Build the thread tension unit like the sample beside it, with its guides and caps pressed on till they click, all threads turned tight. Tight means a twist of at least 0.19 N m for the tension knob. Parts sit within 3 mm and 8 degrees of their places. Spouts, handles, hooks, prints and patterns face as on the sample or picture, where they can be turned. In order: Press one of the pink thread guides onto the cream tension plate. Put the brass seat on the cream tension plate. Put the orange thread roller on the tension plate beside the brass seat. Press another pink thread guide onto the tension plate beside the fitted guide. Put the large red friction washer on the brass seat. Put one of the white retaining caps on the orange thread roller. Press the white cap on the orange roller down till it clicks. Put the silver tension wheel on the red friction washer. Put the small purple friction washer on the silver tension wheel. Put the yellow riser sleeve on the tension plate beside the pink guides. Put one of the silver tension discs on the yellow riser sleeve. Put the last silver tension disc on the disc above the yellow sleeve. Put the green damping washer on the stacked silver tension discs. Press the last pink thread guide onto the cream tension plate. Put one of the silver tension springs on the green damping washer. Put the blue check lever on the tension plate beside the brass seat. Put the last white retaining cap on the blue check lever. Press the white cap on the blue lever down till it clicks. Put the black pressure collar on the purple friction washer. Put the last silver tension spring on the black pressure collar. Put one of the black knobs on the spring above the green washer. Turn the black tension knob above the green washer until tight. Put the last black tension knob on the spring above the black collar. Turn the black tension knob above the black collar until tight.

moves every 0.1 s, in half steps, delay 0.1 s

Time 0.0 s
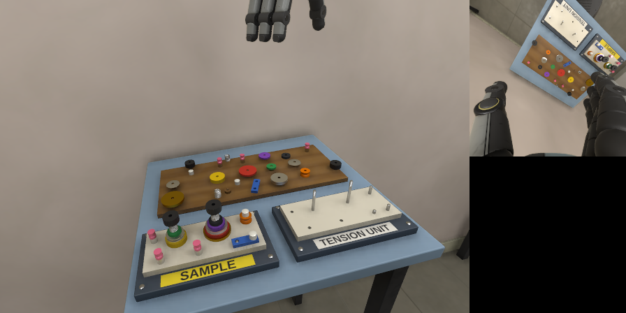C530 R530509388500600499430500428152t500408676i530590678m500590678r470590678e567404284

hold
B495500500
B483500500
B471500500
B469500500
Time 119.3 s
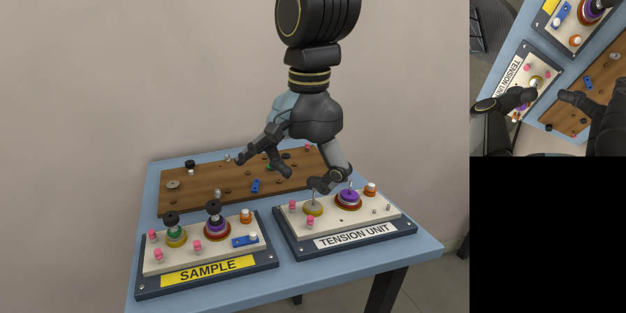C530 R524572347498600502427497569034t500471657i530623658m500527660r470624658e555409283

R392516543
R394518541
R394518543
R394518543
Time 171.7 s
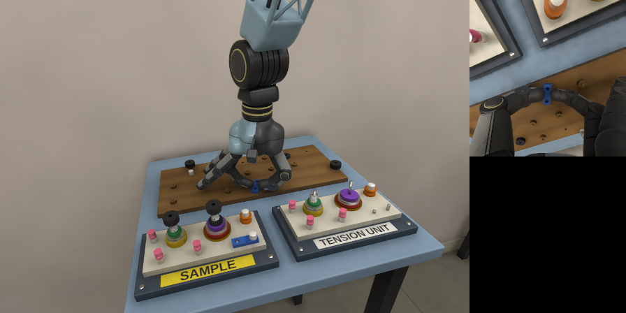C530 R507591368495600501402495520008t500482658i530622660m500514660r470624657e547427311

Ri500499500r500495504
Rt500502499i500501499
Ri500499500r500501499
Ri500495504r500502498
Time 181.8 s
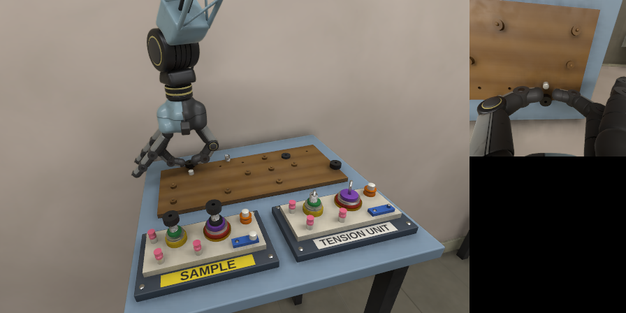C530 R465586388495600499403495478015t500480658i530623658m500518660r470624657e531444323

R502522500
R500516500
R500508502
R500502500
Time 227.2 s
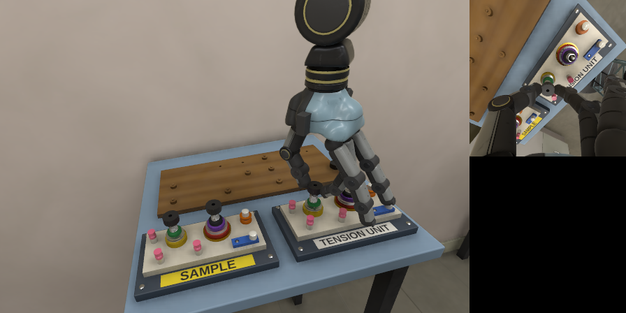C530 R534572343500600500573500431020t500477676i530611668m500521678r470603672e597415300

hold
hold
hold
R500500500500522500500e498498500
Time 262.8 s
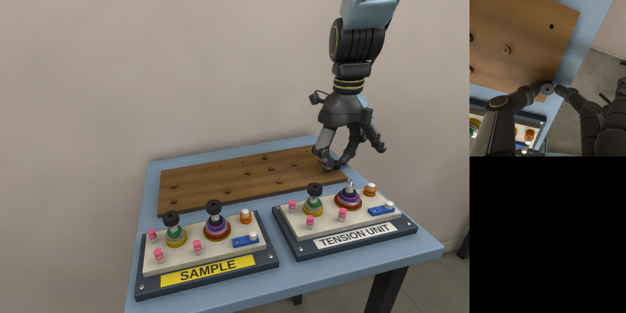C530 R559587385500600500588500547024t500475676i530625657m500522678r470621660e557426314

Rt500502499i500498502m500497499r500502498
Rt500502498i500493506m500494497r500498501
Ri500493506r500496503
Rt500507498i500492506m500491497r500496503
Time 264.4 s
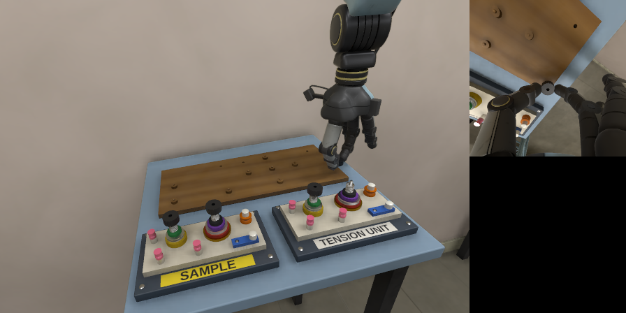C530 R558581379500600500569500572022t500477676i530608669m500522678r470611668e561421309

R491468447500426500500
R491468447500426498500i500499501m500491497
R490470449498426498500t500505499r500499500
R489472449498428500500i500498501m500490497r500498501
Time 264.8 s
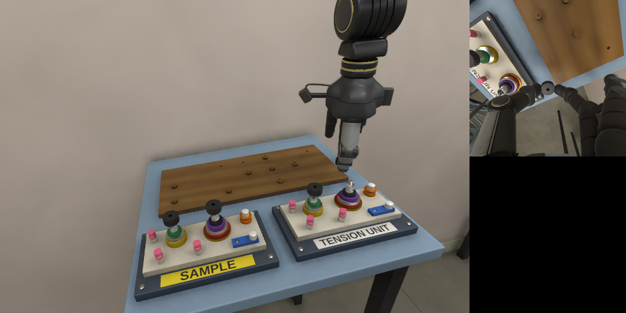C530 R556574368500600501522499597022t500477676i530610669m500522678r470615665e567414299

R491472447498428500500i500499500r500498501
R491470447498428500500i500499501m500491497
R489474447498428500500t500506498i500497502
R490480449498432500500
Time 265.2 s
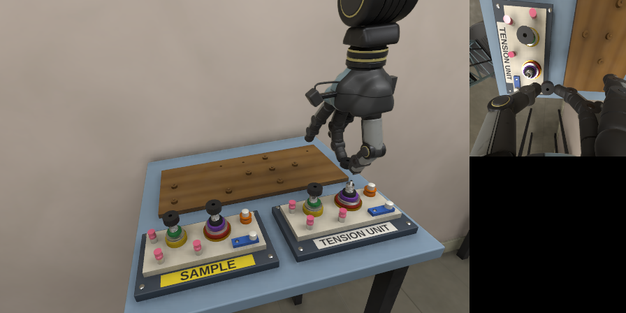C530 R554568357500600500470500595022t500476676i530609670m500521678r470608671e572409289

R492486455500440500500i500500499r500505497
R493494463500452500500i500500499
R494506475498472500500i500499500
R497512488498488500500i500497502
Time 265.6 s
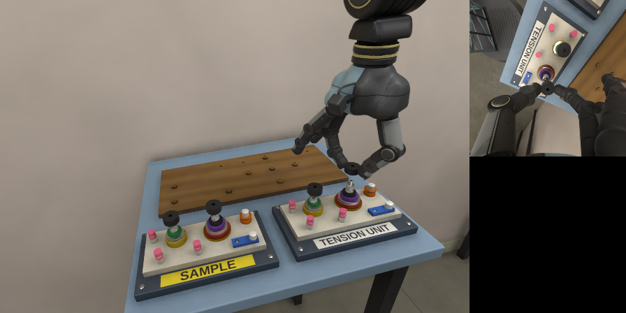C530 R552566348500600501435500576022t500476676i530606670m500521678r470611668e575406281

hold
R500502498t500504499i500500501m500493498r500501499
R500500500500500500500i500503498r500502498
R500500500i500504497
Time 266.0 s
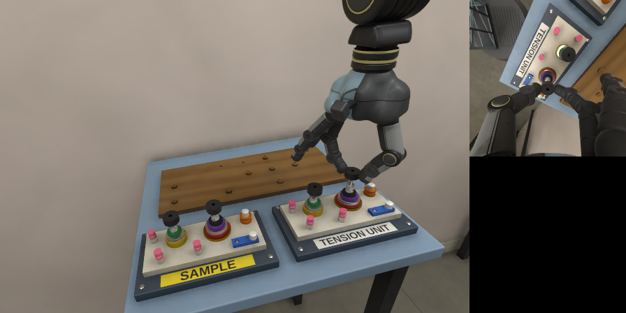C530 R552568347500600500433500574022t500476676i530605672m500521678r470612667e575406281

Ri500504497r500499500
hold
Ri500503498r500497502
hold
hold
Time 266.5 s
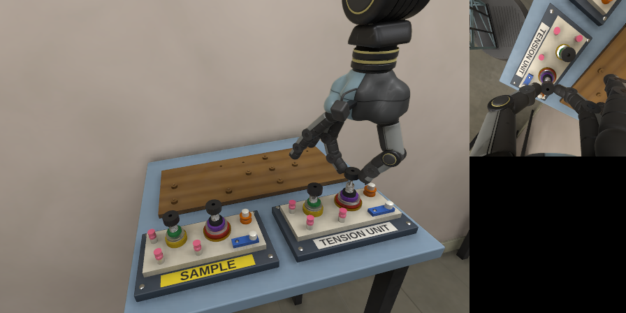C530 R552568347500600500433500574022t500476676i530610668m500521678r470611668e575406281

hold
R500504500
R502506500
R502508500
R502506500
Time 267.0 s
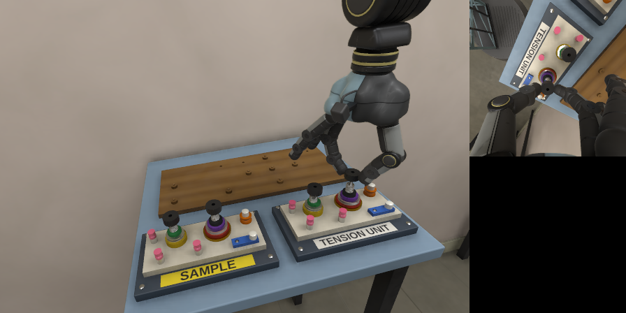C530 R552568347500600500433500574022t500476676i530610668m500521678r470610668e575406282

R500506500
R500506500
R500506500
R500506500
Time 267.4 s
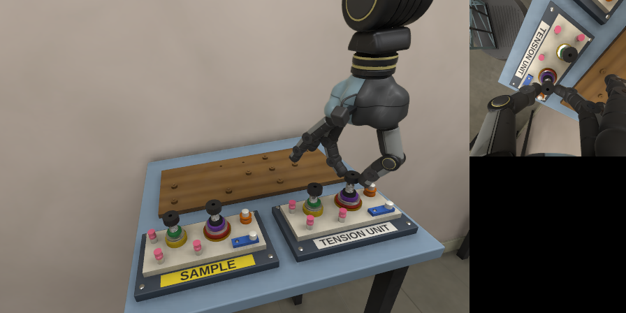C530 R552570347500600500433500574022t500476676i530610668m500522678r470610668e574407283

R500506500
R500506500
R500498500
hold
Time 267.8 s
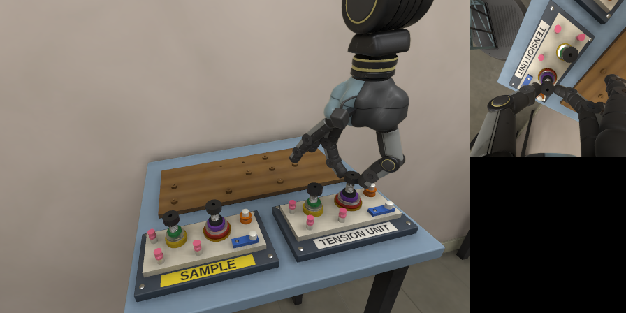C530 R552570347500600500433500574022t500476676i530610668m500521678r470610668e574407284

hold
hold
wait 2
R500500500500522500500
R500500500500548500500
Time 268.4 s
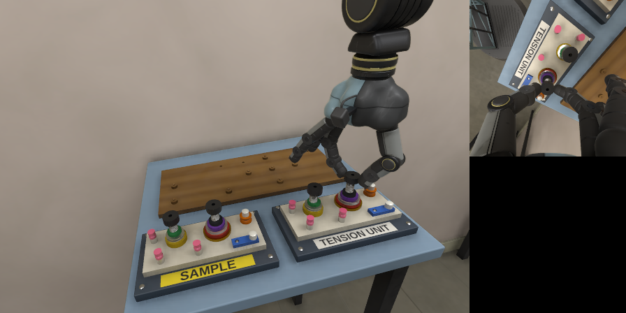C530 R552570347500600500433500574022t500476677i530610668m500521678r470610668e574407283

R498500500500572500500
R498500500500588500500
R500500500500594502500
R498500500500596502500
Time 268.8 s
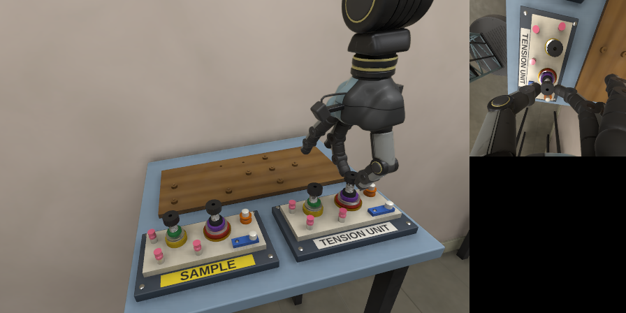C530 R552570347500600500474500596022t500476677i530610668m500521678r470610668e571407283

R498500500500596500500
R498500500500596500500t500506498i500499501r500499500
R498500502500596500500i500498501r500498501
R500500502500596500500
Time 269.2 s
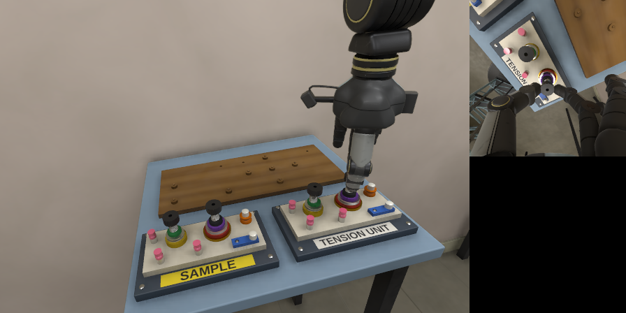C530 R552570347500600500542500591022t500476677i530610668m500521678r470610668e567407281

R498500502500596500500i500498501
R498498502500596500500
R500498502500594500500
R500500502500594500500
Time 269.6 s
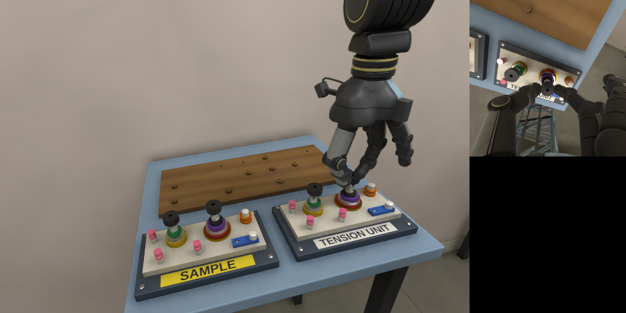C530 R552570347500600500590500543021t500476676i530608669m500521678r470608669e563407280

R500500502502596500500
R498498502502596500500
R500498502500596500500
R500500502500596500500
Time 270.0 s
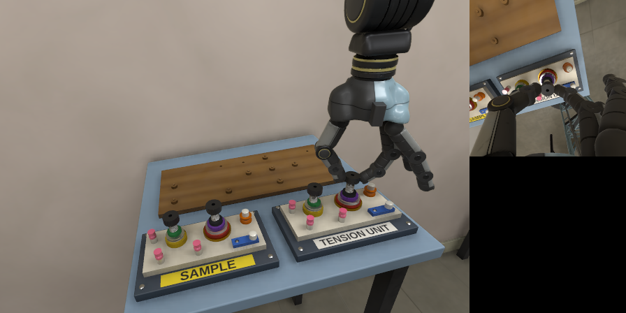C530 R552570347500600500597500476021t500476676i530608669m500521678r470608669e558407279

R500500502500590500500t500503499m500495499e482502496
R500498502500576500500t500501500m500499500
R500500502500558502500t500499500m500500499
R500506500500534500500t500499500m500500499
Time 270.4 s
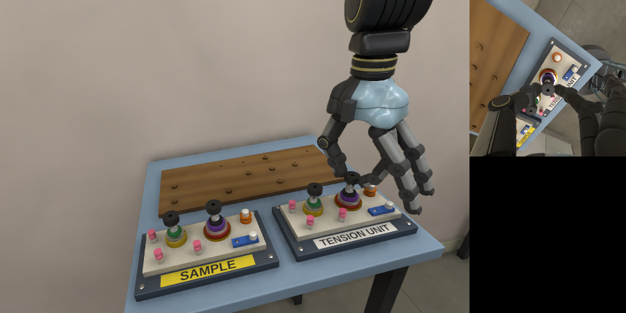C530 R552570347500600500563500422022t500477676i530608669m500522679r470608669e554408278

R500508500500508500500t500498500m500500499
R500506500500474500500t500498500m500501500
R500502500500446500500t500496500m500503500
R500500500500422500500m500503500
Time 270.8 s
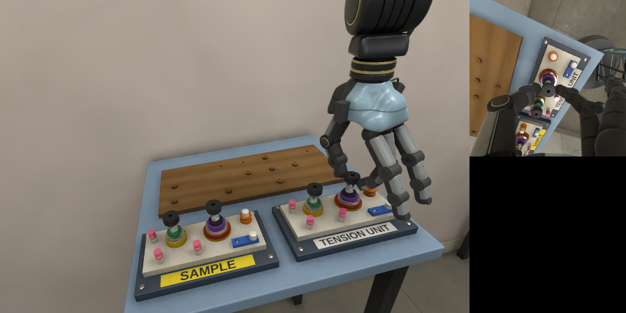C530 R552571347500600500557500418026t500475676i530608669m500524678r470608669e553409279

R500500500502408500500i500506497m500502500r500505497
R502500500502402500500i500511493r500511493
R502500500500404500500i500512491r500512491
R500500500500404498500i500509492m500499500r500510492
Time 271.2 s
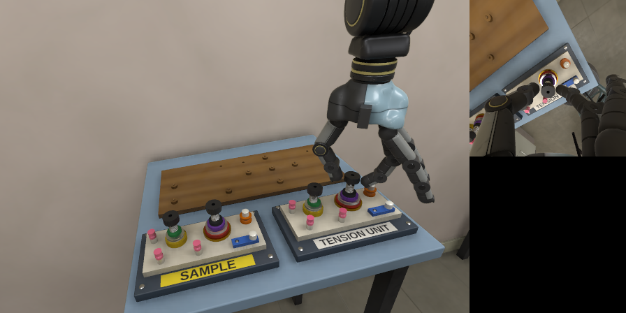C530 R552571347500600500594500466031t500472676i530614666m500526678r470613666e558408280

R498500500500404500500t500501500i500506494
R500498498500404500500i500504496
R502500500500406500500i500503498r500505496
R500500500500406500500r500505496
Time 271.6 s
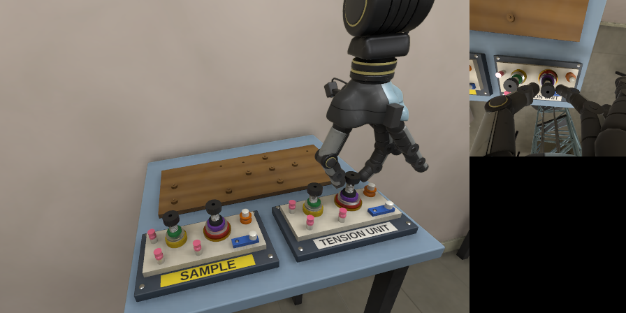C530 R552571347500600500594500535030t500472676i530623658m500525678r470620661e562407281

R500500500500404500500
R500498500500404500500
R500500500500406500500
R500500500500406500500r500502498
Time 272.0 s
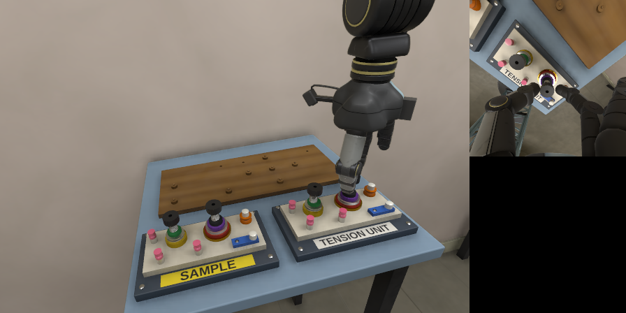C530 R552571347500600500550500587030t500472676i530625657m500525678r470623658e566407282

R502500500500404500500
R502500500500404500500e528500506
R500500500500404500500
R500500500500406500500
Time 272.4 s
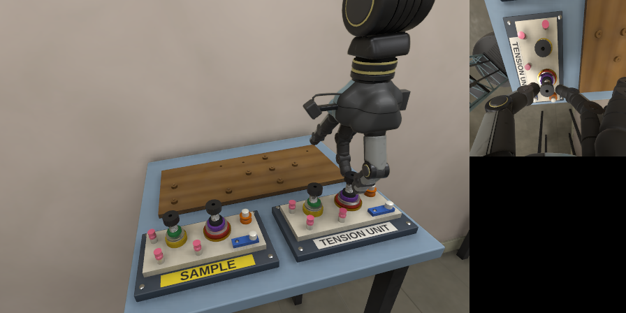C530 R552571347500600500483500599030t500473676i530625657m500525678r470623659e571407284

R500500500500406500500
R500500500500404498500r500503497
R502500500500404498500
R500500500500404500500
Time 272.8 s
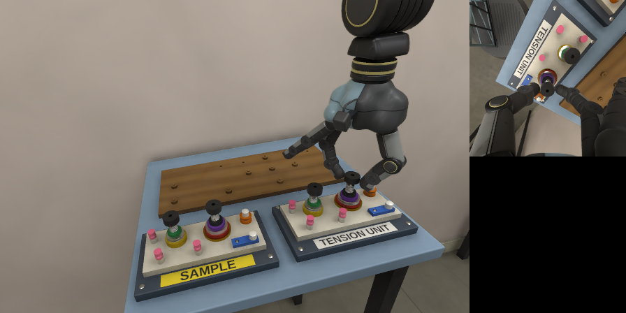C530 R552571347500600500424500565030t500473676i530625657m500525678r470623659e575407285

R502500500500406500500
R502500500500406500500
R500500500500404500500e531502509
R500500500500402500500
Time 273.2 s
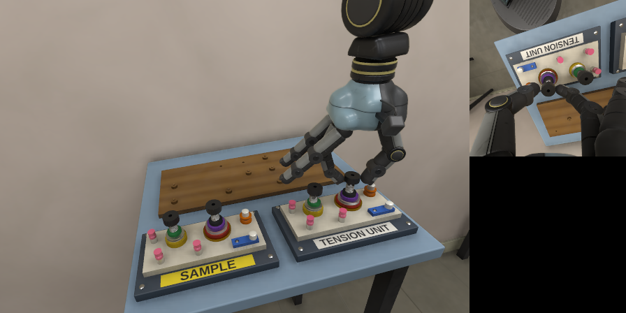C530 R552571347500600500400500501030t500473676i530625657m500525678r470622659e580408286

R500500500500402500500
R500500500500400500500
R500500500500400498500
R500500500500400498500
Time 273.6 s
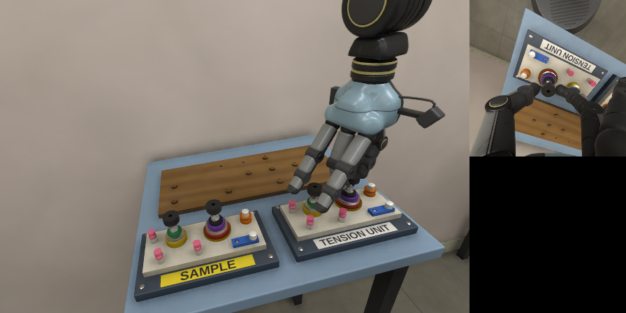C530 R552571347500600500424500435030t500473676i530625657m500525678r470622659e586408288

R500500500500402500500
R500500500500400500500
R502500500500398500500
R500500500500396500500e547512516
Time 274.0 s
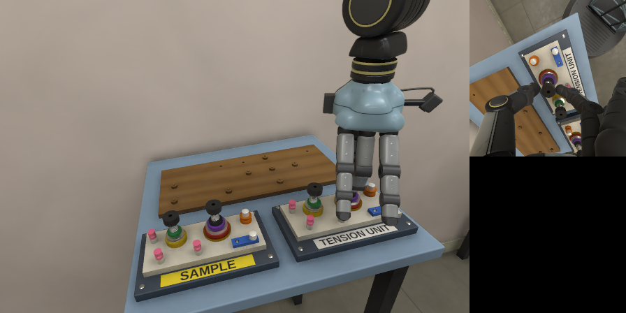C530 R552571347500600500486500401030t500473676i530625657m500525678r470622659e592410290

R500500500500396500500
R502502500500400500500t500503500m500498500r500502498
R500502498498422498500t500507500m500494500e564526526
R498502498498444500500t500510500m500491500e591540536
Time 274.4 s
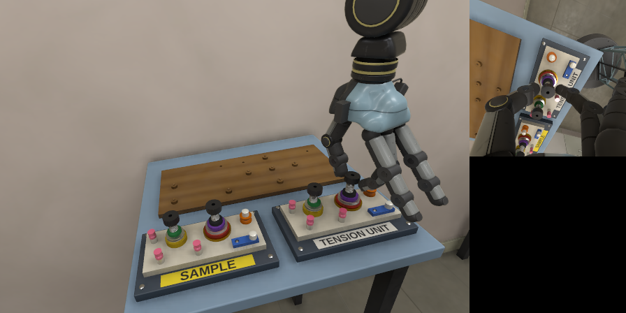C530 R552571347500600500557500418029t500473676i530625657m500525678r470622659e602412293

R502500502500464500500t500503500m500493500e595544535
R502500500502482500500t500503498i500499501m500497498r500502498
Ri500496504m500496497r500499501
R498500500500500500500t500504498i500494505r500497502
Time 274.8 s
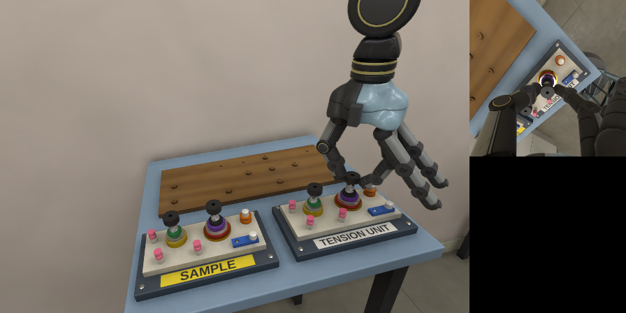C530 R552571347500600500579500439022t500476677i530625657m500521679r470621660e617419299

R500500500i500493505r500497503
Ri500494504r500497502
R500500500500510500500i500493505r500495504e508504503
R502498500500530500500i500493505r500495504e514506505
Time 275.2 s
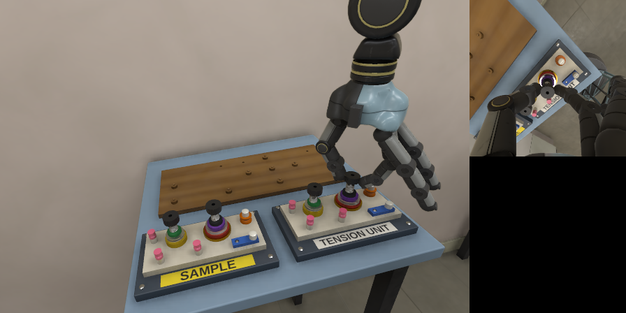C530 R552571347500600500579500439022t500477676i530616663m500521678r470617663e617419300

R502498500500556500500
R500500500500584500500i500495503r500499501
R498500498500602500500
R500498500500608500500r500502499
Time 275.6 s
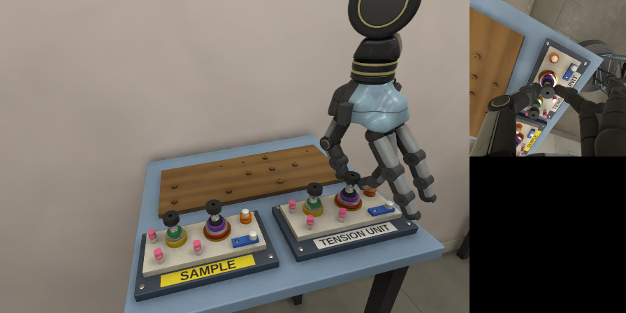C530 R552571347500600500552500414021t500477676i530610668m500521678r470613667e615418299

R500498500500608502500
R498498500502608500500
R498498502502606500500
R498498502500604500500e459488484
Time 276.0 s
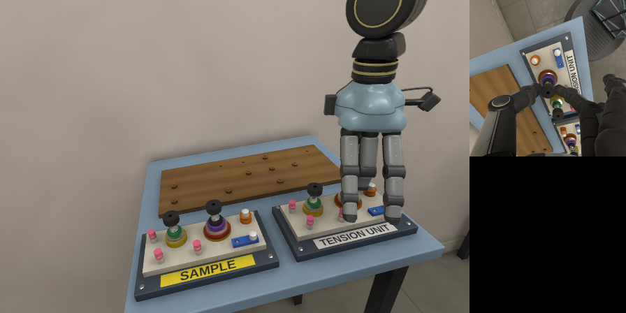C530 R552571347500600500476500403022t500477676i530608669m500522678r470613667e602412294

R500498502500604502500
R502500502500602500500
R500500500500600500500t500502499
R500500500500600500500m500494498
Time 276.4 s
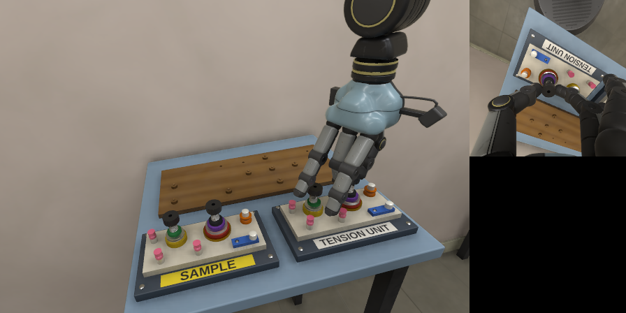C530 R552571347500600500416500446022t500478676i530608669m500523678r470613667e594410291

R500498500500600500500
R500498500500598500500m500495499
R500500502500598500500m500494498
R500500502500598502500
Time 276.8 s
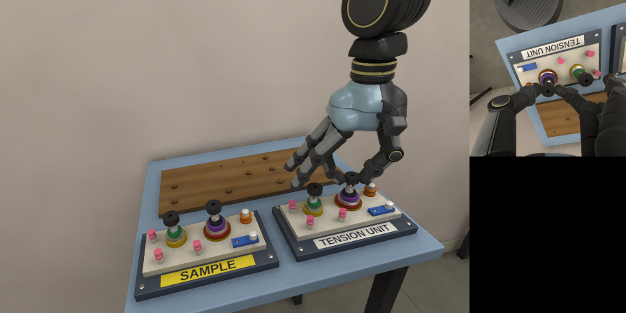C530 R552571347500600500401500515022t500477676i530608669m500522678r470613667e586408288

R500498502500598502500
R500498500500596500500
R500500500500596500500
R500500500500596500500m500496499e480498494
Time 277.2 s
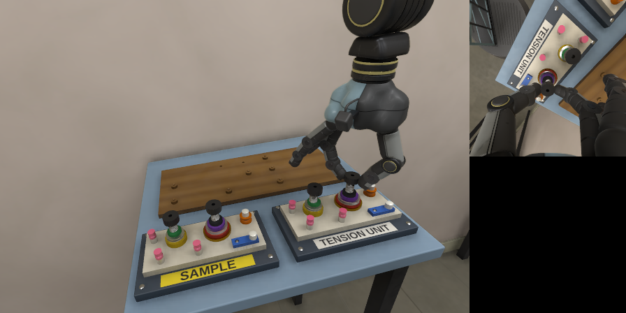C530 R552571347500600500435500576022t500476676i530608669m500521677r470613667e581408287

R500498500500594500500
R498500500500594500500
R498500500500596500500
R498498500500596500500
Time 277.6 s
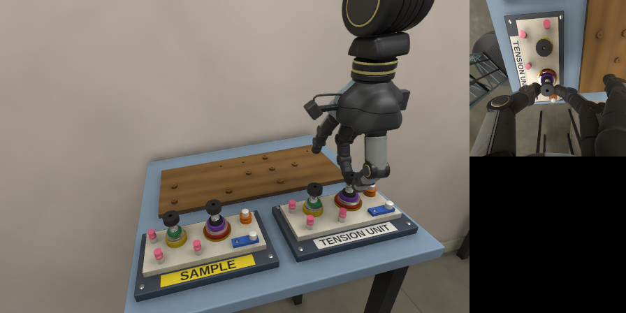C530 R552571347500600500498500600022t500476676i530608669m500521677r470613667e576407285

R500498502500594500500
R500500502500594500500
R500500502500596500500
R498500502502596500500
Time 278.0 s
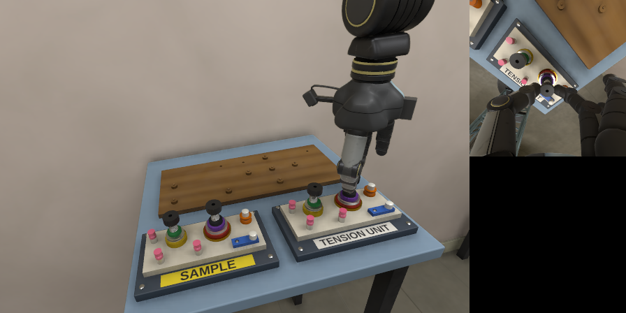C530 R552571347500600500562500578022t500476676i530608669m500521677r470613667e571407284

R498500502502594500500e484500495
R500500500500594500500
R500500500500596500500t500504499m500497499
R500500500500596500500
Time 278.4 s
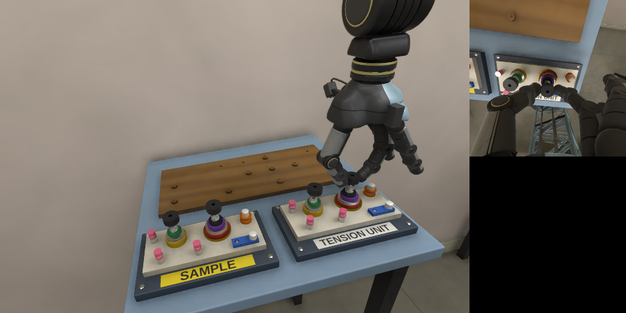C530 R552571347500600500598500520022t500476676i530608669m500521677r470613667e568407283

R500500500500596500500
R500500500500594502500
R500500500500594502500
R500500500500586500500t500501500m500498500r500501499
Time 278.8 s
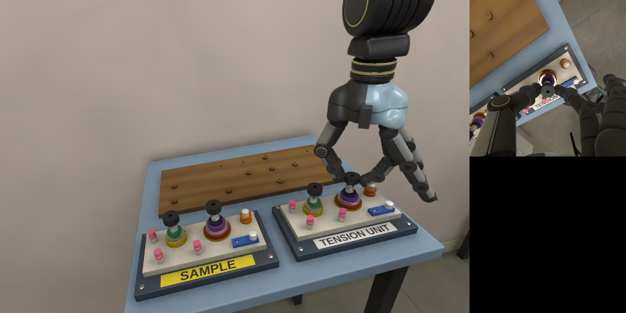C530 R552571347500600500588500453022t500477676i530608669m500522678r470613667e563407281

R500500500500570500500t500499500m500499500r500501500
R500500500500548500500m500501500r500501500
R500500500500524500500t500499500
R500502502500494500500t500498500m500501500
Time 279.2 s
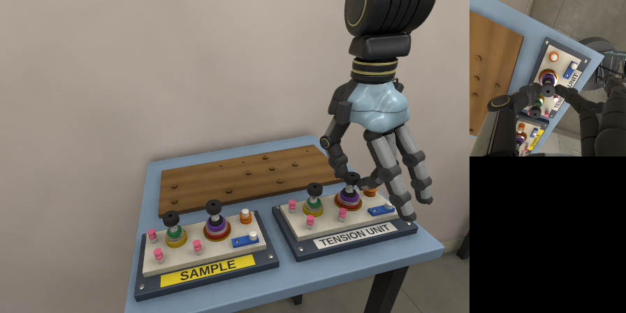C530 R552571347500600500553500415023t500476676i530608669m500522678r470612667e559408280

R500502500500464500500t500498500m500501500
R502500500500438500500t500498500m500502500e522498506
R500500500500416498500
R500500500500406498500t500498500i500504498m500501500r500503498
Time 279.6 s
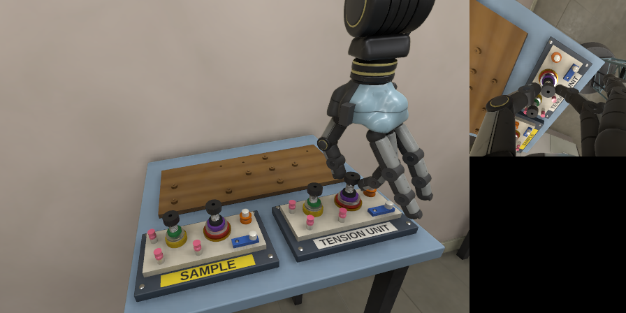C530 R552572347500600500569500428027t500474676i530608669m500524678r470612667e561408281

R498500500500404500500i500510493r500507494
R500498500500404500500i500512491r500509492
R502498500500404500500i500511492r500508493
R500500500500406500500i500508494r500507495
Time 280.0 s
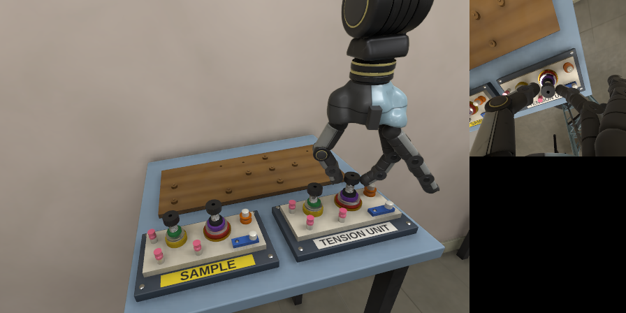C530 R552572347500600500599500489029t500472676i530616664m500525678r470617663e565407282

R500500500500406500500e527500508
R500500500500404500500r500502498
R502500500500404500500i500501499
R500500500500404500500
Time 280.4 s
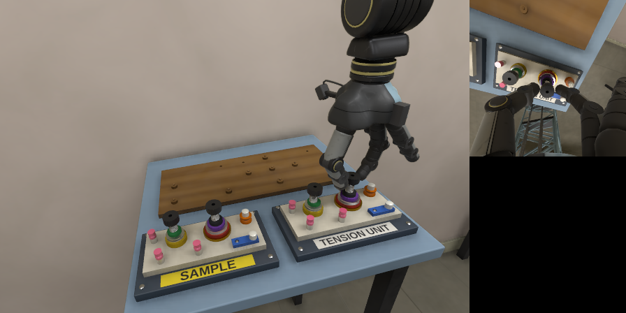C530 R552572347500600500584500555030t500472676i530624658m500525678r470624658e570407284

R500500500500406500500r500504496
R500500500500406500500r500503497
R500500498500404500500
R500500500500404500500
